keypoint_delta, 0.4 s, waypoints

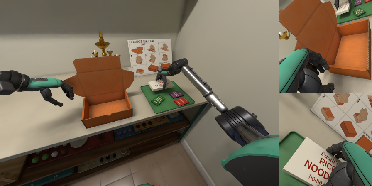R 172 405 571, 1 100 0, -33 0 94, 85, tips 15 0 125, 21 101 126, 4 100 126, -13 100 121, -28 100 104. L -315 325 307, 15 99 4, -54 11 -83, 31, tips 15 -24 124, 21 -70 125, 4 -70 125, -12 -71 122, -28 -73 109. Base. Head -19 33. Camera 1287, 3 66 75, 100 -5 0

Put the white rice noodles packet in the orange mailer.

R445452449495501514504501486t500520500i499491502m500494500r501496500l499503499 L500500500502499503497500495t500501500i500500500m500500500r500500500l500499500 B500500500
